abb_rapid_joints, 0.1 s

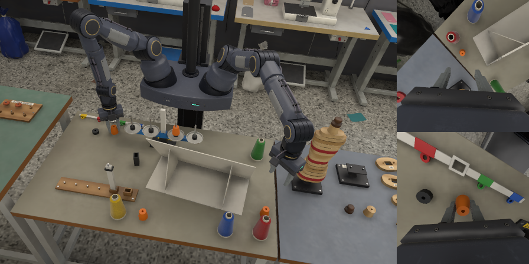R joints 23 44 -19 130 -27 -9 -38, 295 -326 25, 12 7 -99, -50 87 0, 34. L joints 10 56 -20 35 -2 83 -65, 628 421 257, 0 -1 -100, -71 -71 1, 58. Torso joints 569. Base. Camera 1326 177 1099, -71 -6 -70, -14 99 6
T_ROB_R: MoveAbsJ [22.7,44.1,-18.9,130.3,-27.1,-8.7,-38.4], vmax, fine, tool0;
T_ROB_R: g_MoveTo 34.0;
T_ROB_L: MoveAbsJ [10.4,56.0,-19.7,35.5,-2.2,83.1,-65.5], vmax, fine, tool0;
T_ROB_L: g_MoveTo 57.8;
Set_torso [569.3];
Set_base [0.0,0.0,0.0];

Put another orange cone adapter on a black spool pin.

T_ROB_R: g_MoveTo 23.1;
T_ROB_L: MoveAbsJ [11.7,58.7,-19.2,39.2,-2.2,76.2,-65.6], vmax, fine, tool0;
Set_base [0.2,0.2,0.0];
